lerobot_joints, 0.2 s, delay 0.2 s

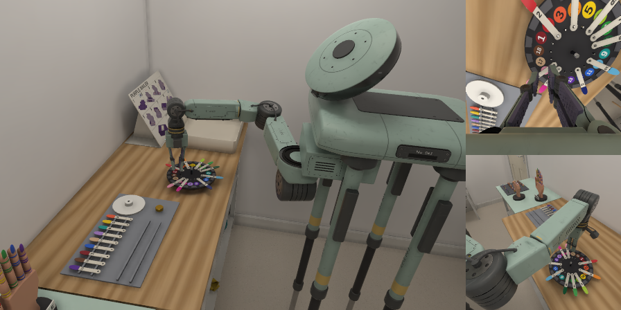R joints 78 103 -86 96 -72 93 88, 679 -236 99, -3 7 -100, -93 -36 0, 17. Torso joints 619. Base. Camera 358 928 853, 7 -86 -50, -99 -12 7
{"j1.pos": 77.9, "j2.pos": 103.0, "j3.pos": -86.1, "j4.pos": 95.8, "j5.pos": -72.3, "j6.pos": 92.7, "j7.pos": 87.8, "grip.pos": 14, "t1.pos": 618.7, "forward.pos": 0.0, "left.pos": 0.0, "turn_left.pos": 0.0}

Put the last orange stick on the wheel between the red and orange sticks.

{"j1.pos": 61.1, "j2.pos": 102.2, "j3.pos": -86.5, "j4.pos": 90.4, "j5.pos": -72.2, "j6.pos": 95.4, "j7.pos": 70.8, "grip.pos": 14, "t1.pos": 618.7, "forward.pos": -0.2, "left.pos": -0.2, "turn_left.pos": 0.0}
